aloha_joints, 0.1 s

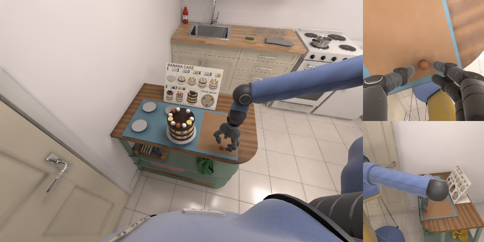R joints 95 57 -125 129 -64 -16 -67, 514 -324 891, 0 0 -100, -72 -70 0, 36, tips 0 -30 177, 15 28 178, -15 28 178. Torso joints 826. Base. Head -8 51. Camera 131 -18 1636, 62 -8 -78, -14 -99 0
[1.661, 0.987, -2.179, 2.248, -1.116, -0.285, -1.161, 0.24, 0.000, -0.030, 0.177, 0.015, 0.028, 0.178, -0.015, 0.028, 0.178, 0.826, 0.000, 0.000, 0.000, -0.138, 0.891]

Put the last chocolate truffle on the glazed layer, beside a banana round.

[1.649, 0.979, -2.182, 2.244, -1.114, -0.304, -1.149, 0.25, 0.000, -0.032, 0.177, 0.015, 0.030, 0.178, -0.015, 0.030, 0.178, 0.826, 0.000, 0.000, 0.000, -0.138, 0.891]
